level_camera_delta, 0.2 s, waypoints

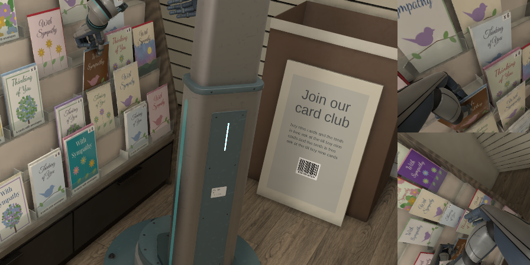R -34 452 1760, -94 14 -32, -21 48 85, 93, tips 15 -10 122, 21 103 119, 4 105 123, -13 105 119, -28 101 98. L -271 623 1692, 20 95 25, 80 -1 -60, 5, tips 16 -36 122, 21 -57 122, 6 -56 121, -9 -32 78, -19 -32 70. Camera 1307, 5 46 88, 99 -10 0

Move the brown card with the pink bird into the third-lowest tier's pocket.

R500501500 L497499501500500500522t499510499i501489501m501490501r500500500l501500500
